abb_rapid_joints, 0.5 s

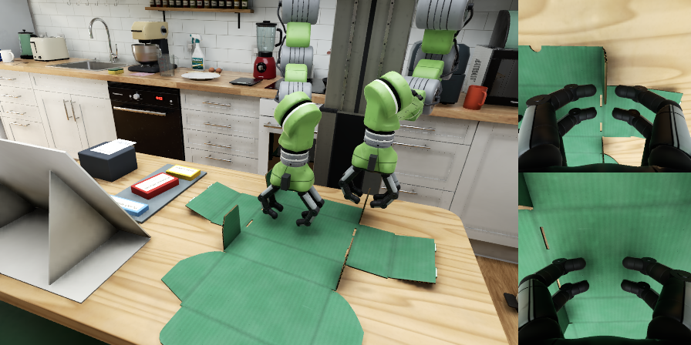R joints -20 10 38 55 133 131 64, 532 -32 882, -1 0 -100, 2 100 0, 46, tips 18 -31 131, 18 31 130, -18 31 130, -18 -31 131. L joints -11 -31 82 55 130 134 51, 442 124 923, 0 0 -100, 2 100 0, 23, tips 18 21 131, 18 -19 131, -18 -19 131, -18 19 131. Torso joints 764. Base. Camera 1143 163 1309, -82 -37 -44, -43 90 3
T_ROB_R: MoveAbsJ [-20.1,9.8,38.3,55.2,132.6,130.9,63.5], vmax, fine, tool0;
T_ROB_R: g_MoveTo 46.3;
T_ROB_R: Set_thumb [18.4,-31.4,130.9];
T_ROB_R: Set_index [18.4,30.9,130.2];
T_ROB_R: Set_middle [-18.4,30.9,130.2];
T_ROB_R: Set_ring [-18.4,-30.7,130.6];
T_ROB_L: MoveAbsJ [-11.5,-31.4,81.8,55.2,130.4,134.2,50.7], vmax, fine, tool0;
T_ROB_L: g_MoveTo 23.3;
T_ROB_L: Set_thumb [18.3,20.6,131.0];
T_ROB_L: Set_index [18.4,-18.7,130.7];
T_ROB_L: Set_middle [-18.4,-18.7,130.7];
T_ROB_L: Set_ring [-18.4,19.0,130.6];
Set_torso [763.9];
Set_base [0.0,0.0,0.0];

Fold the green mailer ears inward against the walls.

T_ROB_R: MoveAbsJ [-20.2,13.6,30.9,53.8,138.3,121.5,69.5], vmax, fine, tool0;
T_ROB_R: Set_thumb [18.4,-30.7,131.4];
T_ROB_R: Set_index [18.4,31.3,131.3];
T_ROB_R: Set_middle [-18.4,31.1,130.3];
T_ROB_R: Set_ring [-18.4,-30.6,130.9];
T_ROB_L: MoveAbsJ [-11.3,-29.9,78.6,55.4,132.3,131.6,52.4], vmax, fine, tool0;
T_ROB_L: g_MoveTo 19.7;
T_ROB_L: Set_thumb [18.3,17.6,130.5];
T_ROB_L: Set_index [18.4,-18.2,131.0];
T_ROB_L: Set_middle [-18.4,-18.3,131.0];
T_ROB_L: Set_ring [-18.4,17.5,130.9];
Set_base [0.0,-0.1,0.0];
